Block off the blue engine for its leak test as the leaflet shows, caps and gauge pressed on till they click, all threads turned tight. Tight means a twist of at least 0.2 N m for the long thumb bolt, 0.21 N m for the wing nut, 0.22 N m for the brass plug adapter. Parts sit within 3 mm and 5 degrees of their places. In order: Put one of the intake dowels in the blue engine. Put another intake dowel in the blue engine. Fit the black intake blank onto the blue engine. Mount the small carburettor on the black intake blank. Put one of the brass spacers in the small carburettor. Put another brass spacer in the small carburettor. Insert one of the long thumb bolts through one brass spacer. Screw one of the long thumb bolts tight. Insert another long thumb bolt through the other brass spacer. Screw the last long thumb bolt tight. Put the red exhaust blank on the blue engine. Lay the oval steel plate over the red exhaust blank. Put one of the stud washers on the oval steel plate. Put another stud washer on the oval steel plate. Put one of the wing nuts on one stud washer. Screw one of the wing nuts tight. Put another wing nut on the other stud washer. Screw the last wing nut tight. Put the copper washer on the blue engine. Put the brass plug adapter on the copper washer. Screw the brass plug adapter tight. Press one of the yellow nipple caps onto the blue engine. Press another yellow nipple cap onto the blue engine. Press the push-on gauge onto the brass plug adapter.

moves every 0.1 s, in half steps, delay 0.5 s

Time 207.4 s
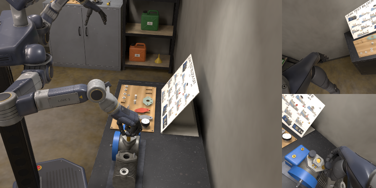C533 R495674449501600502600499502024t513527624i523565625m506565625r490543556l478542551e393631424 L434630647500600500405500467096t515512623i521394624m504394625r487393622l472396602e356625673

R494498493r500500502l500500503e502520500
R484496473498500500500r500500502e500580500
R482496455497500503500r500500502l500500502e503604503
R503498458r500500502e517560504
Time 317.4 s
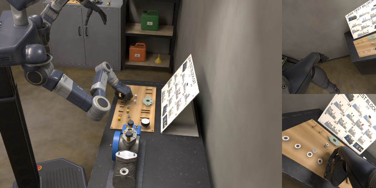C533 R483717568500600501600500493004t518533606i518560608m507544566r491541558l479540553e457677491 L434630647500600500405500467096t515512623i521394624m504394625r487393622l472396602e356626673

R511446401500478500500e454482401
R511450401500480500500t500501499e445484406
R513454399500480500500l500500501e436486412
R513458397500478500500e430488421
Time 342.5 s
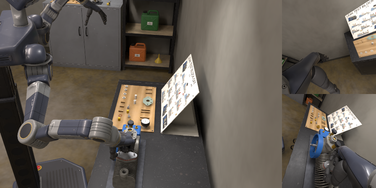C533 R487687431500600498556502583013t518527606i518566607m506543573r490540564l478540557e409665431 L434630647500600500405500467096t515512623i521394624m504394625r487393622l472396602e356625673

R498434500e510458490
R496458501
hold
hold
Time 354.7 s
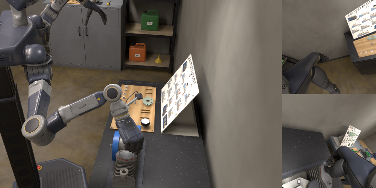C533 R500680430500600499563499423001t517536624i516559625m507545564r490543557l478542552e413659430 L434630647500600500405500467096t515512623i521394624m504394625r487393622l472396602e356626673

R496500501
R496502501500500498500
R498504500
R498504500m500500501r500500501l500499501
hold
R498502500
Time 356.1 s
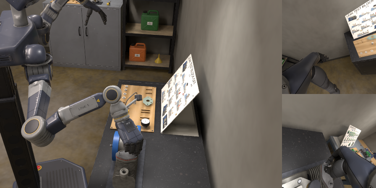C533 R500682430501600499563498423001t516535624i516559626m507543568r490542560l478540555e413661430 L434630647500600500405500467096t515512623i521394624m504394625r487393622l472396602e356626673

R498504500
Rt500506498i501493497m500501499r500500499l501501499
Rt500507498i501492497m500501498
Ri501492497r500500498l500501498
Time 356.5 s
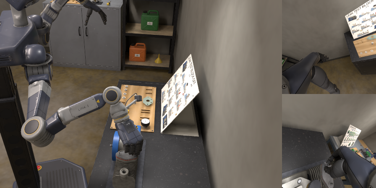C533 R500682430501600499563498423001t516536624i516559626m507543568r490542560l478540555e412661430 L434630647500600500405500467096t515512623i521394624m504394625r487393622l472396602e356626673

R498502502t500508498i501491498m500500497r500501498l500500498
Rr500501498l500500498
Rm500500498r499501498l500501498
R498504500t501508498i502491497m500501498
hold
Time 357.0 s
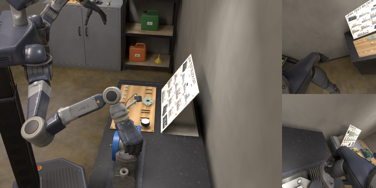C533 R500683430501600498563498423001t515536624i516558625m507544567r490542559l479541554e412661430 L434630647500600500405500467096t515512623i521394624m504394625r487393622l472396602e356626673

hold
hold
R498500502t500504499i500496499
Rt501500500i499500500
Rt500498500i500502500
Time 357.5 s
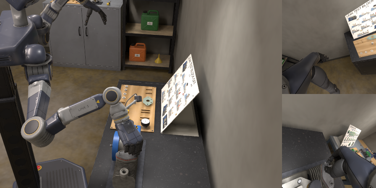C533 R500683430501600498563498423001t515536624i516558626m507545563r489543557l478542551e412661430 L434630647500600500405500467096t515512623i521394624m504394625r487393622l472396602e356626673

Rt500497500i500503500
Rt500496500i500503500
Rt500493500i499507500m500499503r500500502l500499501
Rt500492500i499508500r500498504l501498505
Rm500499507r500499504l500499503
Rm500499504r500498506l501498503
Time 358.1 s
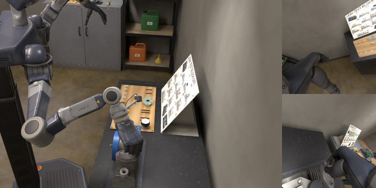C533 R500683430501600499563498423004t515534624i516560626m507545563r489543556l478542551e412661430 L434630647500600500405500467096t515512623i521394624m504394625r487393622l472396602e357626673

Rt501498500l501498503
R498496500m499500502
R498488500r500500502
R498480500m500500502r500500502l500500501
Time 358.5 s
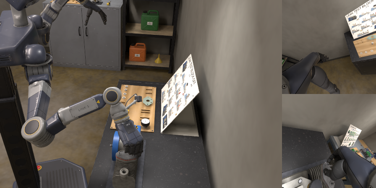C533 R500683430501600499563498423015t514527624i515568626m507544565r490542559l478540554e412661431 L434630647500600500406500467096t515512623i521394624m504394625r487393622l472396602e356626673

R500472500m500500502
R500470502498492500500m500500502l500501501
R500480502498458500500m500500502
R498492500500422502500m500500502l501501501e455506491
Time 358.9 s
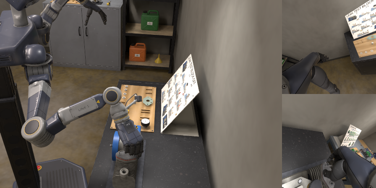C533 R500683430501600499563498423018t515524624i515570626m506544570r490540564l479538557e412661431 L434630647500600500405500467096t515512623i521394624m504394625r487393622l472396602e356626673

R495498497500404502500m500500502e451508492
R495500497500400500500
R498500498500398500500
R500498500500400500500
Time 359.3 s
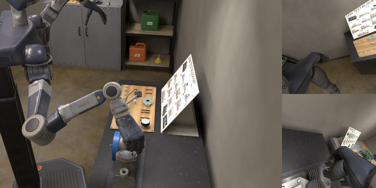C533 R501677431501600498568498427018t515524624i515570626m506543572r490540566l478539559e414659430 L434630647500600500405500467096t515512623i521394624m504394625r487393622l472396602e356626673

R500498500500400500500
R498498500500400500500e549470502
R498498500500400500500
R498498498498400500500
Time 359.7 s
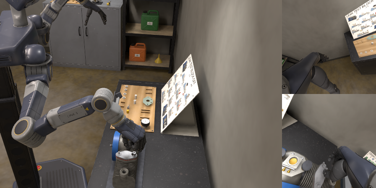C533 R500677431500600498599500489018t515524624i515570626m506543574r490540566l479539559e405660429 L433629647500600500405500467096t515512623i521394624m504394625r487393622l472396602e356626673

R498500500498398502500
R498498500498406502500
R497498503500442500500
R496496501500480500500
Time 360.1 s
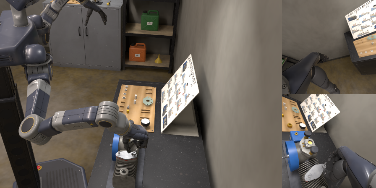C533 R501677430500600498580501560018t515524624i515570626m506543574r490540566l479539559e412657429 L434630647500600500405500467096t515512623i521394624m504394625r487393622l472396602e357626673

hold
hold
hold
hold
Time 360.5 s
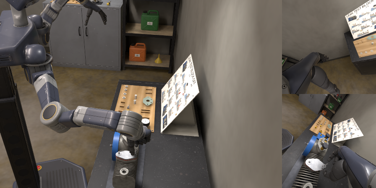C533 R501677431501600499523501597018t515524624i515570626m506543574r490540566l479539559e431646434 L434630647500600500406500467096t515512623i521394624m504394625r487393622l472396602e356626673

R498502502
R498502502
R498500500
hold
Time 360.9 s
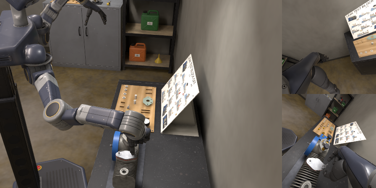C533 R501677430501600499520501598018t515524624i515570626m506543574r490540566l479539559e433644435 L433629647500600500405500467096t515512623i521394624m504394625r487393622l472396602e356626673

hold
hold
R485506497502500500500
R476514493504500501500
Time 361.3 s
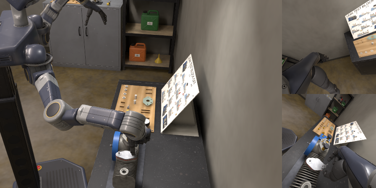C533 R501677431500600499520501598018t515524624i515570626m506543574r490540566l479539559e433644435 L434630647500600500405500467096t515512623i521394624m504394625r487393622l472396602e356626673

R480516492
R493516497e498504498
R510512498e510492506
R522502497
R525498491
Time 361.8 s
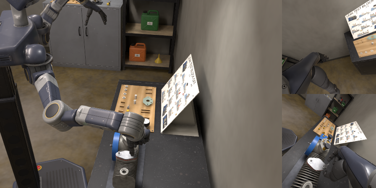C533 R499678430500600499520500598018t515524624i515570626m506543574r490540566l479539559e432645435 L434630647500600500405500467096t515512623i521394624m504394625r487393622l472396602e356625673

R521498481
R513498473i500499499
R502498471i500497499
R491500475
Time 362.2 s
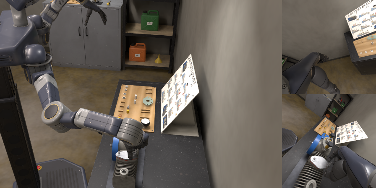C533 R500682429500600501520499598018t515524624i515570626m506543574r490540566l479539559e432646435 L434630647500600500406500467096t515512623i521394624m504394625r487393622l472396602e356626673

R481500479i500495499
R473500487i500494499
R467498499
R468498511i501494499
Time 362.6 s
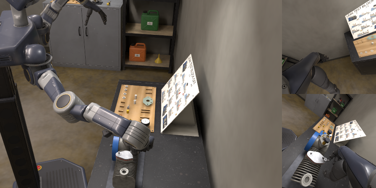C533 R504681425500600501520499598019t515524624i515573626m506543574r490540566l479539559e441639440 L434630647500600500405500467096t515512623i521394624m504394625r487393622l472396602e356626673

R466498522i501495499
R478498529
R489498535
R505500532i500504501
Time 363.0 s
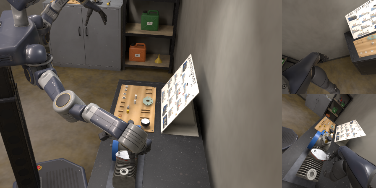C533 R501682421500600500520500598018t515524624i514571625m506543574r490540566l479539559e441638440 L434630647500600500406500467096t515512623i521394624m504394625r487393622l472396602e356626673

R515502523i500506502
R523500513i500508502
R527500500i499508502
R526498488i499506501
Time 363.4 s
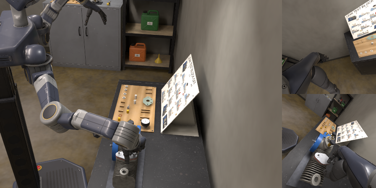C533 R496681425500600500520500598014t515524624i516563624m506543574r490540566l479539559e431646434 L433629647500600500405500467096t515512623i521394624m504394625r487393622l472396602e356626673

R522498479i498505501
R511498473
R498498472i499498499
R486498474
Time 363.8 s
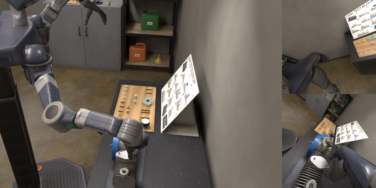C533 R500682429500600501520500598016t515524624i516566625m506543574r490540566l479539559e432647435 L434630647500600500405500467096t515512623i521394624m504394625r487393622l472396602e357626673

R479498480i500494499
R471498490i501493499
R468498503i501492499
R466498515i501492499e443534463
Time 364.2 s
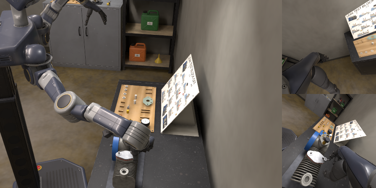C533 R504682425500600501520499598021t515524624i514576627m506543574r490540566l479539559e442639441 L434630647500600500406500467096t515512623i521394624m504394625r487393622l472396602e356626673

R465498526i501494499e453532473
R477498534e468530486
R491500535
R508500529i500504501
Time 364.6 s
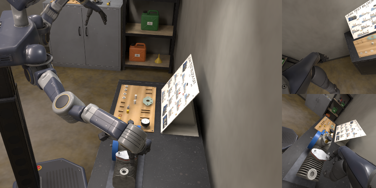C533 R501682421501600500520500598019t515524624i514573626m506543574r490540566l479539559e440639440 L434630647500600500406500467096t515512623i521394624m504394625r487393622l472396602e356626673

R521500520i500506502
R526500509i500507502
R526500498i499508502
R524498487
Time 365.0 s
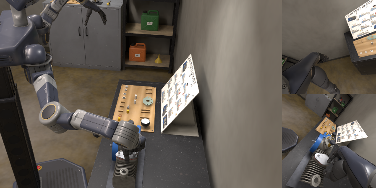C533 R496681426500600500520500598014t515524624i515563624m506543574r490540566l479539559e430646433 L433629647500600500405500467096t515512623i521394624m504394625r487393622l472396602e356626673

R520498477i498504500
R510498471
R496498472i499498499
R485498477i500496499
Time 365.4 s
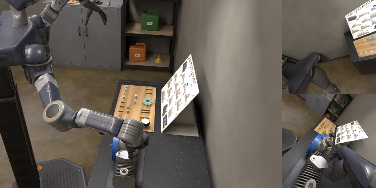C533 R500682429499600501520500598016t515524624i516566625m506543574r490540566l479539559e433646435 L434630647500600500405500467096t515512623i521394624m504394625r487393622l472396602e357626673

R476498483i500494499
R470498492i501493499
R466498505i501492499
R467500517i501493499
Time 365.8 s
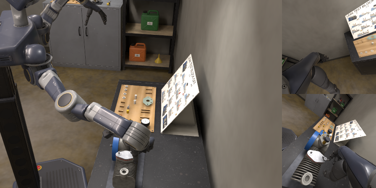C533 R504682424500600501520499598020t515524624i514575626m506543574r490540566l479539559e442638441 L434630647500600500406500467096t515512623i521394624m504394625r487393622l472396602e356626673

R467500528500498502500i501496500
R480498533
R497498533e487514497
R512500528i500504501e503502503
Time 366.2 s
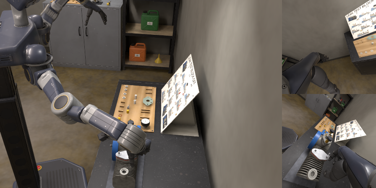C533 R501682421501600500520500598019t515524624i514572625m506543574r490540566l479539559e439639439 L434630647500600500406500467096t515512623i521394624m504394625r487393622l472396602e356626673

R523500520i500506501
R526500507i499508501
R527500494i499508501
R523498483i498507501
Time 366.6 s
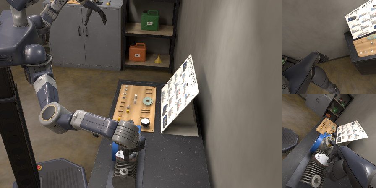C533 R496682426500600500520500598014t515524624i516563624m506543574r490540566l479539559e430647434 L433629647500600500405500467096t515512623i521394624m504394625r487393622l472396602e356626673

R517498476
R506500472
R492500473i499498500
R481498478i500496500
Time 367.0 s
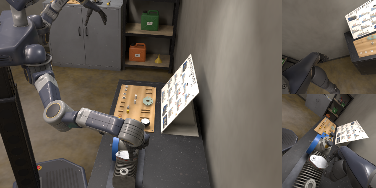C533 R500682429499600500519500598016t515524624i516567625m506543574r490540566l479539559e433646435 L434630647500600500405500467096t515512623i521394624m504394625r487393622l472396602e357626673

R474498483i500494499
R471500496i501492499
R467498509i501492499
R465498520i501493499
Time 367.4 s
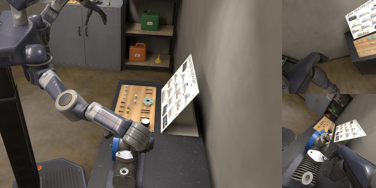C533 R504682424500600501519499598020t515524624i514575626m506543574r490540566l479539559e442638441 L434630647500600500406500467096t515512623i521394624m504394625r487393622l472396602e356626673

R467500530
R483498534i501498500
R499500535
R514502526i500504501
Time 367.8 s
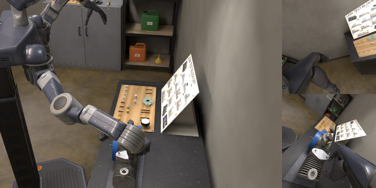C533 R501682421501600500520500598019t515524624i514572626m506543574r490540566l479539559e439640438 L434630647500600500406500467096t515512623i521394624m504394625r487393622l472396602e356626673

R524500515i499506501
R527500502i499508501
R525500495i499508501
R511500504i499507501
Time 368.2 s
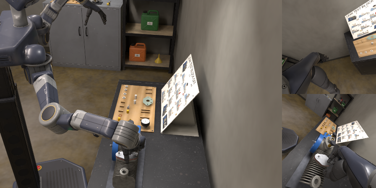C533 R496682426500600500520500598014t515524624i516563624m506543574r490540566l479539559e430647434 L433629647500600500405500467096t515512623i521394624m504394625r487393622l472396602e356626673

R497500513i499503501e484508493
R490502510i499500500e479510490
R493500504i500498500
Ri500497500
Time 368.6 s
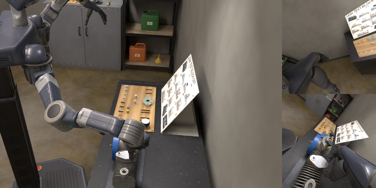C533 R501682429499600500519500598016t515524624i516567625m506543574r490540566l479539559e434646436 L434630647500600500405500467096t515512623i521394624m504394625r487393622l472396602e357626673

Ri500498500
hold
hold
R496496501
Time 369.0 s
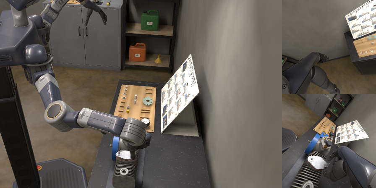C533 R501683430500600500519500598019t515524624i515572626m506543574r490540566l479539559e433646436 L434630647500600500405500467096t515512623i521394624m504394625r487393622l472396602e356625673

hold
R496496501
hold
hold
hold
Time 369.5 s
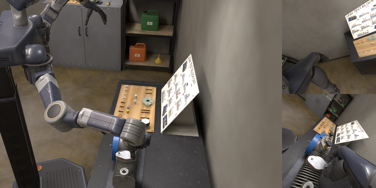C533 R501683430500600500520500598018t515524624i515570626m506543574r490540566l479539559e433646436 L434630647500600500405500467096t515512623i521394624m504394625r487393622l472396602e356626673

Rt500505500i500493500
hold
Rt500505500i500493500
Ri500497499
Rt500508498i501491497m500500499r500500499
Rt500502500i500500499m500501500r501500500
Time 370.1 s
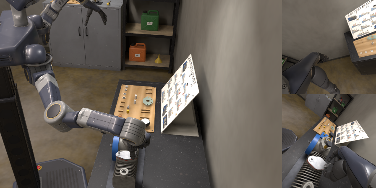C533 R501682430500600500520500598018t515524624i515570626m506543574r490540566l479539559e433646435 L434630647500600500405500467096t515512623i521394624m504394625r487393622l472396602e356626673

Rt500505499i501494499m500500499r500500499
Rt501511496i502488496m500500497r500500497l500500498
R496498501500522500500t502517494i503482494
R496500499500560500500t502511496i502488495m500500497r500500497l501500497
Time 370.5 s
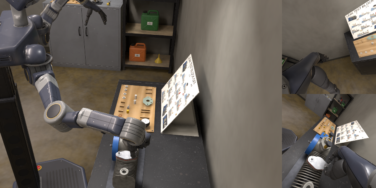C533 R501682430500600500520500598008t515530624i515561625m506543574r490540566l479539559e433646435 L434630647500600500405500467096t515512623i521394624m504394625r487393622l472396602e356626673

R496500499500586500500t503507498i501492497m500500497r500500497
R495502497500596500500t502497501i500499500m500500497l501500498e409556479
R495502497500598500500i500499500m500500497r500500497l500500498
R495502497500598500500t503496502i500500501m500500497l500500498
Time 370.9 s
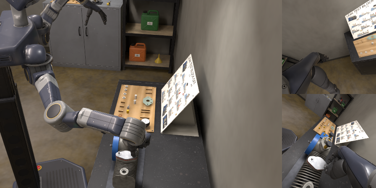C533 R501682431500600500521500598000t514535623i516557624m506544572r490540564l479539558e433646436 L434630647500600500406500467096t515512623i521394624m504394625r487393622l472396602e356626673

R495502497500598500500t504495503i500501501r500501499l500501499e440524495
R495502497500598500500t504494503i499502501m500500501
R493502497500596500500m500500502r500501501l500500501
R493504497500596500500t505495502i499500500m500500503r500500502l500500502
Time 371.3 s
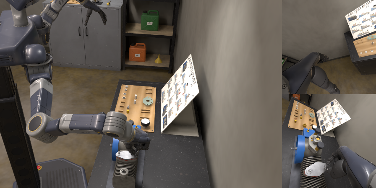C533 R501682431499600500574501567000t512540621i517554624m507544568r490540561l479539555e418657431 L434630647500600500406500467096t515512623i521394624m504394625r487393622l472396602e356626673

R493504497500598500500t506494502m500500503r500500503l500499502
R493504497500598500500i499500500m500500503l500500502e537488502
R493502497498578500500r500500502
R491502496498540500500t509492503i499506501m500500502l500500501
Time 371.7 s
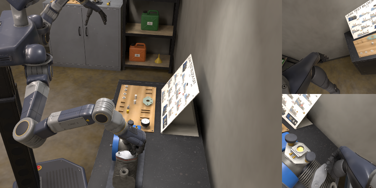C533 R501682431499600500600501501000t509541622i517555625m507544567r490541560l479540554e405662429 L434630647500600500406500467096t515512623i521394624m504394625r487393622l472396602e356625673

Rl501500501
Ri498506501r500500501
hold
R496498499500500500500
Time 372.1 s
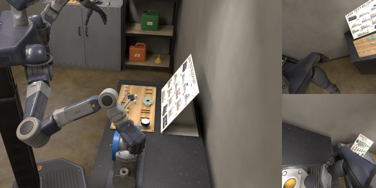C533 R502682431501600501578500438000t506541621i517555625m507544571r490541563l478540557e408662430 L434630647500600500406500467096t515512623i521394624m504394625r487393622l472396602e356626673

Rl500499501
R496498499
hold
R496498501500500500500
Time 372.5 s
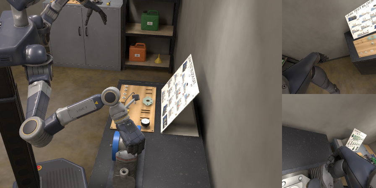C533 R502682431501600501572499431000t506542620i518556624m507544572r490540564l479540558e411661430 L434630647500600500405500467096t515512623i521394624m504394625r487393622l472396602e356626673

hold
R496498501
hold
R496498501500500500500
hold
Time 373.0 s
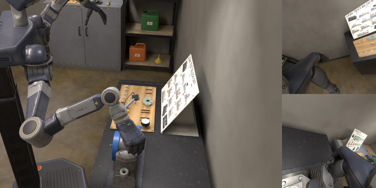C533 R502682431501600501573500431000t506542621i517556624m507544572r490540564l479539558e411661430 L434630647500600500405500467096t515512623i521394624m504394625r487393622l472396602e356626673

hold
hold
R494500499497464503500m500500501
R491502498497424503500t508490503i498506501r500500501
R491496498498428500500t507489503i498507501m500500501l500500501e466502495
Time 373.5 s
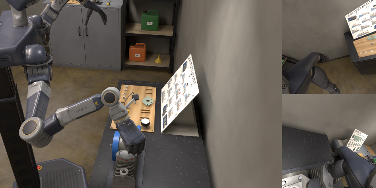C533 R502682431502600501573500432000t506542621i517556624m507544572r490540564l479539558e411661430 L434630647500600500405500467096t515512623i521394624m504394625r487393622l472396602e356626673

R493488497500448500500t505488503i499507501m500500501r500500501
R494478499500460500500t504488503
R495472503500464500500t504490502i500503500
R497476503500478498500t501496501i500501500
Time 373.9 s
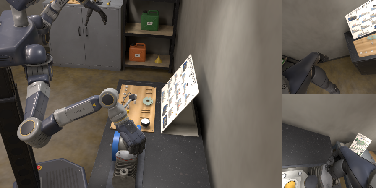C533 R502682431500600500585500447000t509541621i517556624m507544573r490540564l479539558e409662430 L434630647500600500405500467096t515512623i521394624m504394625r487393622l472396602e356626673

R498490500t500499500
Rt499501500
hold
hold
